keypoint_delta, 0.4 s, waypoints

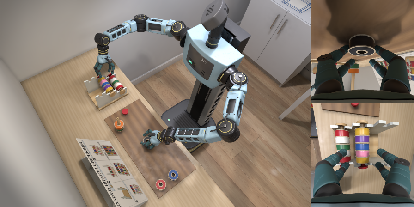R -277 1147 912, -1 92 -40, -78 -26 -57, 66, tips 19 -41 131, 19 41 131, -19 41 131, -19 -41 131. L -6 1293 516, -63 77 15, -23 0 -97, 51, tips 19 33 131, 19 -35 131, -19 -26 130, -19 26 130. Base. Camera 1333, 3 86 52, 100 -4 0

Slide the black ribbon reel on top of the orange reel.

R500500500497499497504501503t500500500m500501500r500499500 L488462504505501521498500486t500478495i500531492m500522494r500478494 B500500500
